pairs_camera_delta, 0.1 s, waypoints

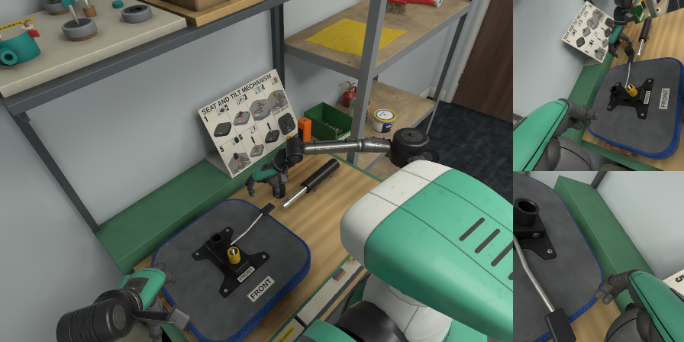R 27 78 1154, 9 72 69, -97 -9 22, 71, tips 15 4 125, 23 90 126, 6 90 126, -10 40 66, -21 39 59. L -176 260 629, 7 71 70, -2 70 -71, 96, tips 15 12 123, 21 -106 124, 4 -106 125, -13 -107 122, -28 -104 102. Base. Camera 1027, -8 -72 -69

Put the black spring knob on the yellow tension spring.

R: position x=+22 y=-31 z=+39 rotation rx=+0.7 ry=+2.4 rz=+2.7 grip=+1 thumb thumb_x=+0 thumb_y=+0 thumb_z=+0 index index_x=+0 index_y=+0 index_z=+0 middle middle_x=+0 middle_y=+0 middle_z=+0 ring ring_x=+0 ring_y=+0 ring_z=+0 little little_x=+0 little_y=+0 little_z=+0 | L: position x=+0 y=+0 z=+0 | base forward=+0 left=+0 turn_left=+0.0
